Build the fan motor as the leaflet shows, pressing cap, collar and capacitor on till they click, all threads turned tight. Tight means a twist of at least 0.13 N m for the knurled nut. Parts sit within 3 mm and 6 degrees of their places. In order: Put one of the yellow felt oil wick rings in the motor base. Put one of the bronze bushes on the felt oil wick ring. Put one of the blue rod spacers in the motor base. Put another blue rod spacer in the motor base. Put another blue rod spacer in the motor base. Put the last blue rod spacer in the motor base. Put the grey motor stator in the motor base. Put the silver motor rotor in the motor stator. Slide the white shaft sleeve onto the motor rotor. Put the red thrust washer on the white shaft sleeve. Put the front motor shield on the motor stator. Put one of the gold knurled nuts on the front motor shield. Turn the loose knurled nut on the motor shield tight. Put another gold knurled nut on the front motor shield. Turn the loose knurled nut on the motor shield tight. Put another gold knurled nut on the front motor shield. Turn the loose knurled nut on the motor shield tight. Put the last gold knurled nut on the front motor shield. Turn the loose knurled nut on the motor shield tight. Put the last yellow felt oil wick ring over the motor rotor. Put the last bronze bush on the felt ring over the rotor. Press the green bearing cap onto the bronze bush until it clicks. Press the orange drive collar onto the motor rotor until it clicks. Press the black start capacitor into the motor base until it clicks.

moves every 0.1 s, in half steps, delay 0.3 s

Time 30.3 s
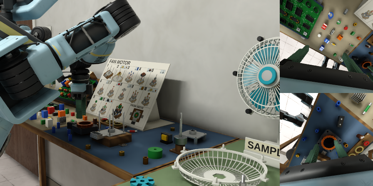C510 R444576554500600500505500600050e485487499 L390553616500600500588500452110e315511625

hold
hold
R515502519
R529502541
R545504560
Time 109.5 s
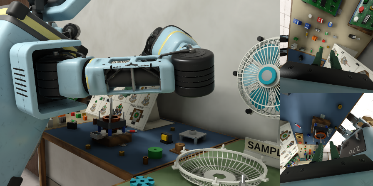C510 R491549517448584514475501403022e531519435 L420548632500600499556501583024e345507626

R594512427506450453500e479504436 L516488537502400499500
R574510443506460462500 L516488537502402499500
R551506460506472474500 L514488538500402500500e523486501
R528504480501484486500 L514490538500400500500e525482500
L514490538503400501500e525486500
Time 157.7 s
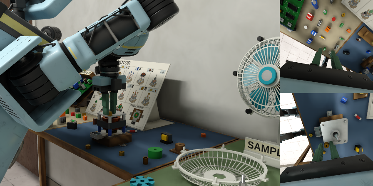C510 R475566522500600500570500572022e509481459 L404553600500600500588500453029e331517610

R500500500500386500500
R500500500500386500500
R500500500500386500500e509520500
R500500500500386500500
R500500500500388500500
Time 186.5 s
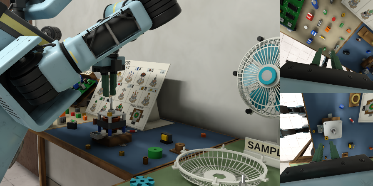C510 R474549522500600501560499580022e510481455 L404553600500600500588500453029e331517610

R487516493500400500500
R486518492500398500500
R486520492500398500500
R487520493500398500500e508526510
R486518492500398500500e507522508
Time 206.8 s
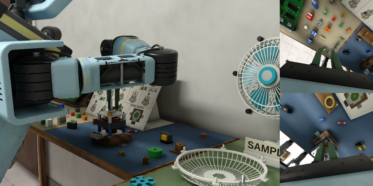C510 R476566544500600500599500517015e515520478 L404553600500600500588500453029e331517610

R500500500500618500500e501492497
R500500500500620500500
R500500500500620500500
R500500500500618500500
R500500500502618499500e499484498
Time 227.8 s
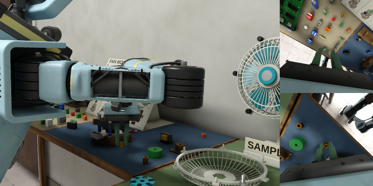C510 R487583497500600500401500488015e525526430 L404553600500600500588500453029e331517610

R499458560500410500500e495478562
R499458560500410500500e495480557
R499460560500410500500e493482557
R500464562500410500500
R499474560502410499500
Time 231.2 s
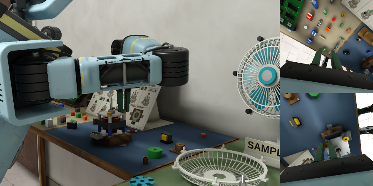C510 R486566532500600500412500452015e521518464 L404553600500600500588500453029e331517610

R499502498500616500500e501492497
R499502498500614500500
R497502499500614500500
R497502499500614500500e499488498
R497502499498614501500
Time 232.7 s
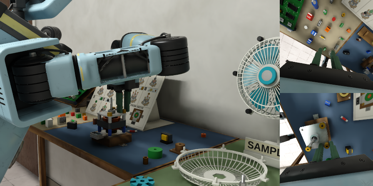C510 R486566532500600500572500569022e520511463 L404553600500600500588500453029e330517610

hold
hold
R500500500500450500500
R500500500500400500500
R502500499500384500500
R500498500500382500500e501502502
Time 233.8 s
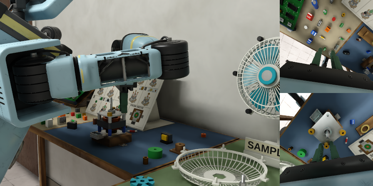C510 R486566532499600500468500595022e520514463 L404553600500600500588500453029e331517610

R500500500500380500500
R500500500500380500500
R500500500500382500500
R500500500502382499500
R500500500502380499500e500502500
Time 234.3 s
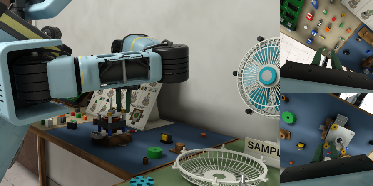C510 R486566532499600500401499513022e520516463 L404553600500600500588500453029e331517610

R500500500500380500500
R500498500500382500500
R500500500500382500500
R500500500500382500500
R500500500500382500500e500500500
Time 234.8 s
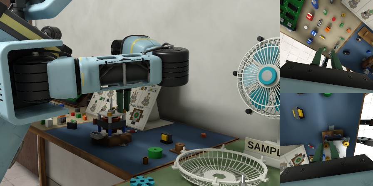C510 R486566532500600500445500416022e521518464 L404553600500600500588500453029e330517610

R500500500500380500500
R500500500500380500500
R500500500500382500500
R500500500500382500500
R500500500500380500500e499504503
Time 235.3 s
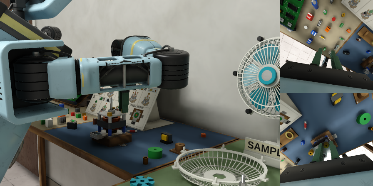C510 R486566532499600500551500414022e521520464 L404553600500600500588500453029e330517610

R500500500500380500500
R500500500500390500478
R500500500500432500500
R498500501500474500500
hold
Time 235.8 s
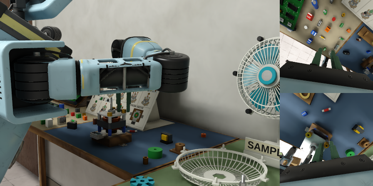C510 R486566532499600500600501507019e521522464 L404553600500600500588500453029e331517610

hold
hold
R498500501500550500500e501492497
R498500501500600500500
R498500501500618500500
R498500501500618500500
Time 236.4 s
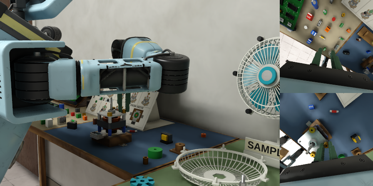C510 R486566532500600500596501527015e521523464 L404553600500600500588500453029e331517610

R500500500500620500500e501492497
R500500500500620500500
R500500500500618500500
R500500500500618500500
R500500500500620500500e501492497
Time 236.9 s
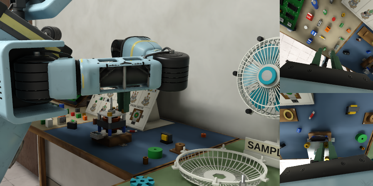C510 R486566532500600500573500431015e521521464 L404553600500600500588500453029e330517610

R500500500500620500500
R500500500500620500500
R500502500500618500500e502490495
R499502498500618500500
R499502498500620500500
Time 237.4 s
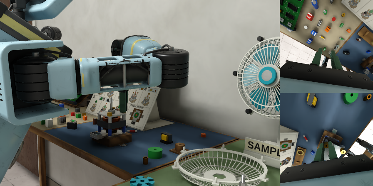C510 R486566532500600500470500404015e521519464 L404553600500600500588500453029e331517610

R499502498500620500500
R499502498500618500500
R499502498500618500500e499486498
R499502498500618500500
R499502498500618500500
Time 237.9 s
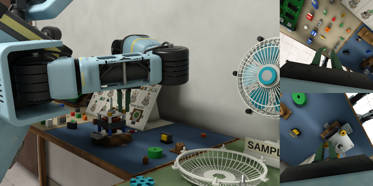C510 R486566533500600500401500485015e521518463 L404553600500600500588500453029e331517610

R499502498498620501500
R497502499498620501500
R497502499500618500500e498488501
R497502499500618500500
R497502499500618500500
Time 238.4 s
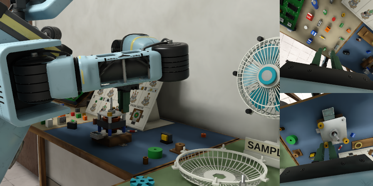C510 R486566532500600500442500582015e520515463 L404553600500600500588500453029e331517610

R497502499501620502500
R497502499501612502510e497486499
R497502499500570500507
R500500500500524500500
hold
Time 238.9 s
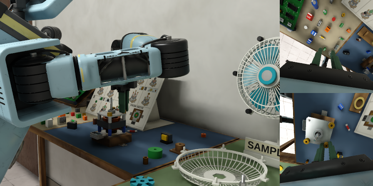C510 R486566532500600500548500588015e520513463 L404553600500600500588500453029e331517610

hold
hold
R500500500500450500500
R500500500500402500500
R500500500500384500500
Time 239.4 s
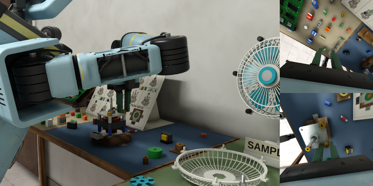C510 R486566532500600500572500569022e520511463 L404553600500600500588500453029e331517610

R500500500500382500500
R500500500500380500500e502506499
R500500500500380500500
R500500500500382500500
R500500500500382500500
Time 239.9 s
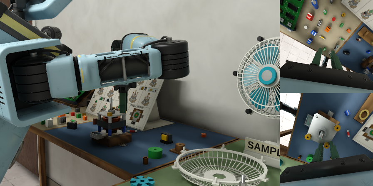C510 R486566532500600500501500600022e520514463 L404553600500600500588500453029e331517610

R500500500500380500500e499506503
R500500500500380500500
R500502500502382499500
R500502500500382500500
R500500500500380500500
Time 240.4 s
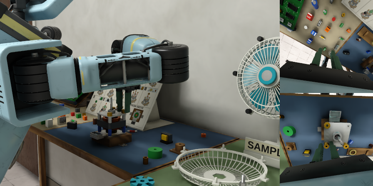C510 R486566532500600499411500545022e520516463 L404553600500600500588500453029e331517610

R500500500500380500500e499502503
R500500500500382500500
R500498500500382500500
R500500500500382500500
R500500500500380500500e499504503
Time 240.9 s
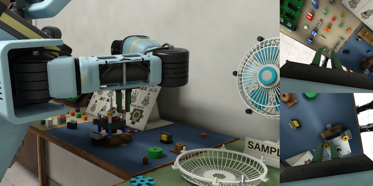C510 R486566532500600500421500439022e521518464 L404553600500600500588500453029e330517610

R500500500500380500500
R500500500500382500500
R500500500500382500500
R500500500500380500500e500502500
R500500500500380500500
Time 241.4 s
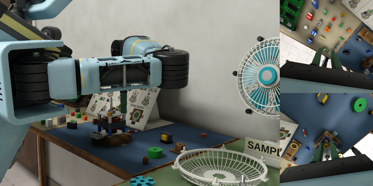C510 R486566532500600500520500402022e521520464 L404553600500600500588500453029e331517610

R500500500500382500500
R500500500500382500500
R500500500500390500478e500500500
R500502500500430500500
hold
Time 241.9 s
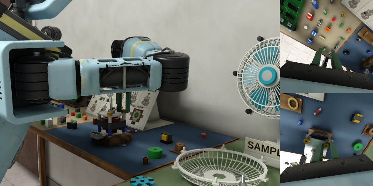C510 R486566532500600500597500474022e521522464 L404553600500600500588500453029e331517610

R498500501500496500500
hold
hold
R498500501500550500500
R498500501500600500500
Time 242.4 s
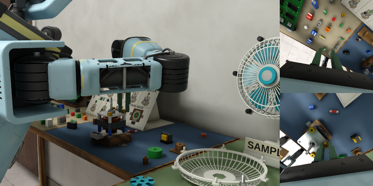C510 R486566532499600500596500527015e521522464 L404553600500600500588500453029e331517610

R498500501500618500500
R498502501500618500500e500492500
R500502500500618500500
R500502500500618500500
R500502500500620500500
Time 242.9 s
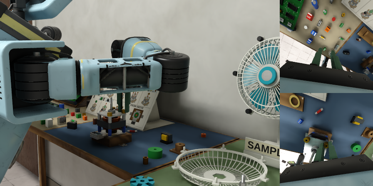C510 R486566532500600500591500459015e521522464 L404553600500600500588500453029e331517610

R500502500500620500500e501494497
R500502500500620500500
R500502500501618502500
R500502500501618502500e502492495
R500502500500620500500
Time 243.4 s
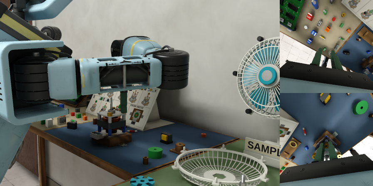C510 R486566532500600500504500400015e521520464 L404553600500600500588500453029e331517610

R499502498500620500500
R499502498500618500500
R499502498498618501500e498490501
R499502498500620500500
R499502498500620500500
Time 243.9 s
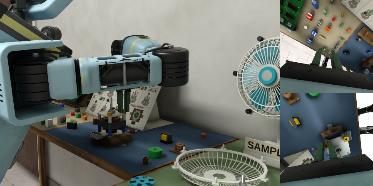C510 R486566533500600500412500453015e521518464 L404553600500600500588500453029e331517610

R499502498500618500500
R499502498498618501500e501492497
R497502499501618502500
R497502499500620500500
R497502499498620501500e498488501
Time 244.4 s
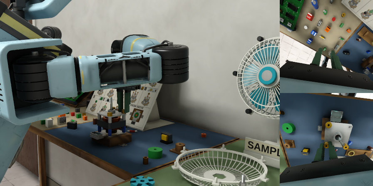C510 R486566532500600500419500558015e520517463 L404553600500600500588500453029e330517610

R497502499499618503500
R497502499501618502500
R497502499500618500500
R497502499500610500510e497488499 Le500500500
R497502499500570500507
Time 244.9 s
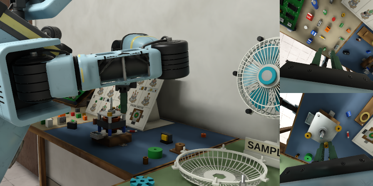C510 R486566532500600500516500599015e520514463 L404553600500600500588500453029e331517610

hold
R500500500500504500500
hold
hold
R500500500500450500500
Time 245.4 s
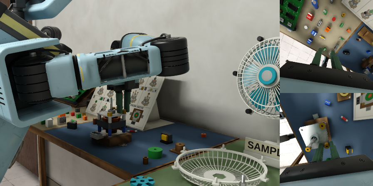C510 R486567532500600500573500569022e520512463 L404553600500600500588500453029e330517610

R500500500500400500500
R501500502500382500500
R501500502500382500500e502508499
R500500500500382500500
R500500500500382500500
R500500500500380500500
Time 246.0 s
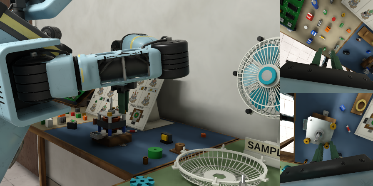C510 R486566532500600500523500597022e520514463 L404553600500600500588500453029e330517610

R500500500500380500500e499504503
R500500500500382500500
R500500500500382500500
R500500500500380500500
R500500500500380500500e503504496
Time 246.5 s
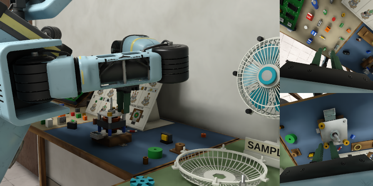C510 R486567532500600500422500563022e520516463 L404553600500600500588500453029e330517610

R500500500500382500500
R500500500500382500500
R500498500500382500500
R500500500500382500500e500504500
R500500500500380500500
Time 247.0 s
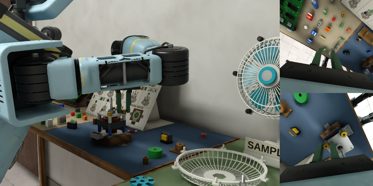C510 R486567532500600500409500458022e521518464 L404553600500600500588500453029e331518610

R500502500500380500500
R500502500500382500500
R500500500500382500500e500502500
R500500500500380500500
R500500500500380500500
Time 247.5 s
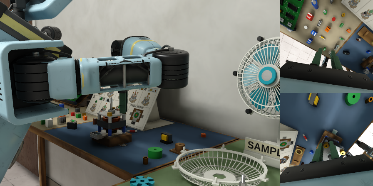C510 R486567532500600500497500400022e521520464 L404553600500600500588500453029e331517610

R500500500500382500500
R500500500500382500500
R500500500500382500500e500500500
R500500500500390500478
R500500500500430500500
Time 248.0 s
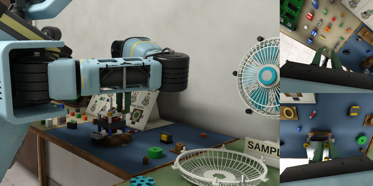C510 R486567532500600500588500453022e521522464 L404553600500600500588500453029e330517610

R500500500500474500500
hold
hold
hold
R500500500500550500500
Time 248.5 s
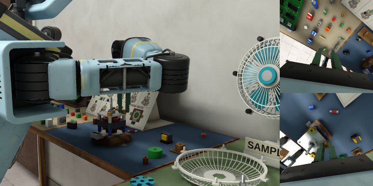C510 R486566532499600500596501527015e521523464 L404553600500600500588500453029e330517610

R500500500500600500500
R500502500500618500500e501492497
R500502500500618500500
R500502500498618501500
R500502500498618501500
R500502500500618500500e501492497
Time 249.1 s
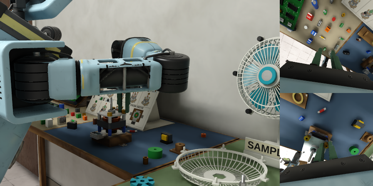C510 R486566532500600500595500469015e521522464 L404553600500600500588500453029e330517610

R500502500500620500500
R500502500500620500500
R500502500500618500500
R500502500500618500500e501494497
R499502498500620500500
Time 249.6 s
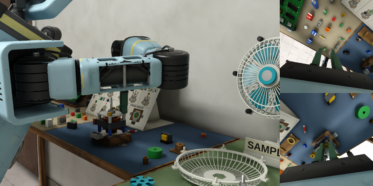C510 R486566532500600500515500401015e521520464 L404553600500600500588500453029e331517610

R499502498500620500500
R499502498500618500500e498490501
R499502498500618500500
R499502498500620500500
R499502498500620500500
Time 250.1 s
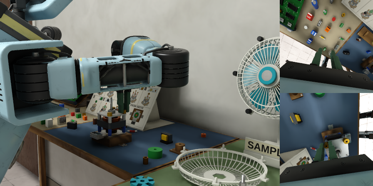C510 R486567532500600500418500443015e521519464 L404553600500600500588500453029e331517610

R499502498500618500500e501492497
R497502499500618500500
R497502499500618500500
R497502499500618500500e499486498
R497502499501620502500
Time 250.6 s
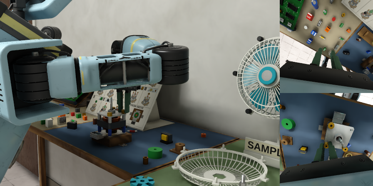C510 R486567532500600500413500549015e521517463 L404553600500600500588500453029e331517610

R497502499501620502500
R497502499498618501500
R497502499498618501500
R497502499501610502510e500490500
R497502499501570502507
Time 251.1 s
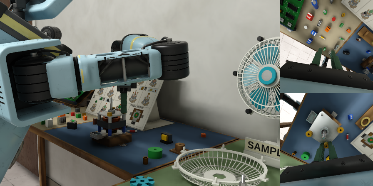C510 R486567532500600500506500600015e520514463 L404553600500600500588500453029e331517610

hold
hold
R503500501500500500500
hold
R500500500
